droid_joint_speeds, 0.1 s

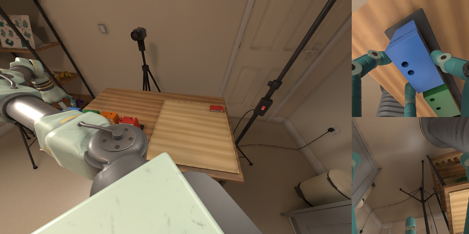R joints 106 56 -70 133 -111 137 122, 312 -247 295, 0 0 -100, 0 100 0, 142, tips 0 -82 147, 71 41 147, -71 41 147. L joints 75 127 -101 45 -96 98 -68, -142 801 136, 2 -2 -100, 69 73 0, 59, tips 0 40 147, 32 -18 146, -31 -18 146. Torso joints 339. Base. Head 55 45. Camera 68 69 576, 40 58 -71, 82 -57 0

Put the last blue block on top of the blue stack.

[0.00, 0.00, 0.00, 0.00, 0.00, 0.00, 0.00, 0.00, 0.000, 0.000, 0.000, 0.000, 0.000, 0.000, 0.000, 0.000, 0.000, 0.00, 0.00, 0.00, 0.00, 0.00, 0.00, 0.00, 0.69, 0.000, 0.000, 0.000, 0.000, 0.000, 0.000, 0.000, 0.000, 0.000, 0.000, 0.000, 0.000, 0.00, 0.00, 0.00]
